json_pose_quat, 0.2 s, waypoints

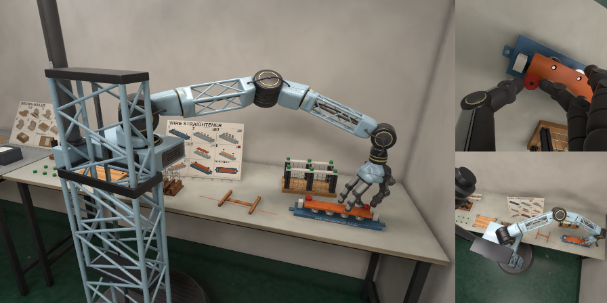R 402 -818 81, 0 0 -100, -48 88 0, 24, tips 0 -24 175, 30 95 176, 0 23 178, -30 94 176. Base. Camera -694 -687 653, 85 38 -36, 41 -91 2
{"arm": {"position": [0.402, -0.818, 0.081], "rotation": [0.001, 0.247, -0.969, 0.002], "gripper": 0.024, "thumb": [0.000, -0.024, 0.175], "index": [0.030, 0.095, 0.176], "middle": [0.000, 0.023, 0.178], "ring": [-0.030, 0.094, 0.176]}, "base": [0.000, 0.000, 0.000]}

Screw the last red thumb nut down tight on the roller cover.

{"arm": {"position": [0.402, -0.818, 0.083], "rotation": [0.001, 0.368, -0.930, 0.002], "gripper": 0.032, "thumb": [0.000, -0.029, 0.175], "index": [0.030, 0.104, 0.172], "middle": [0.000, 0.028, 0.178], "ring": [-0.030, 0.103, 0.172]}}
